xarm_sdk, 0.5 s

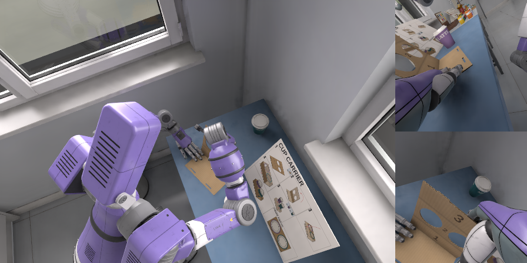R 470 -45 190, -39 0 -92, 92 0 -39, 96, tips 15 -13 123, 21 105 124, 4 107 126, -12 107 122. L 427 159 -25, 2 -12 -99, 5 99 -12, 30, tips 55 -104 74, 27 -143 97, 4 -155 100, -18 -145 97. Base. Camera 164 -386 1276, 26 39 -88, 68 -72 -12
right.set_servo_cartesian([470.2, -45.0, 190.1, -156.8, 0.2, 89.9])
right.set_gripper_position(850)
right.move_thumb(14.8, -12.7, 122.8)
right.move_index(20.9, 104.9, 124.4)
right.move_middle(4.2, 106.5, 125.5)
right.move_ring(-12.1, 106.9, 122.0)
left.set_servo_cartesian([426.7, 159.2, -24.9, -172.9, 1.3, 177.1])
left.set_gripper_position(266)
left.move_thumb(55.0, -104.0, 74.3)
left.move_index(26.8, -143.4, 96.7)
left.move_middle(4.4, -154.7, 100.5)
left.move_ring(-17.7, -145.1, 97.2)
base.move(0.0, 0.0, 0.0)

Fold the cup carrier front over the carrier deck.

right.set_servo_cartesian([392.8, -29.6, 173.4, -151.8, 0.2, 86.1])
right.move_thumb(14.9, -12.6, 122.8)
right.move_index(21.0, 103.9, 124.8)
right.move_middle(4.2, 106.6, 125.5)
right.move_ring(-12.1, 107.0, 121.9)
left.set_servo_cartesian([424.3, 164.2, -38.0, -178.0, 0.1, 177.1])
left.set_gripper_position(136)
left.move_thumb(55.1, -103.9, 74.4)
left.move_index(26.8, -141.9, 98.3)
left.move_middle(3.3, -125.0, 124.0)
left.move_ring(-17.7, -144.4, 96.9)
base.move(0.1, 0.0, 0.0)
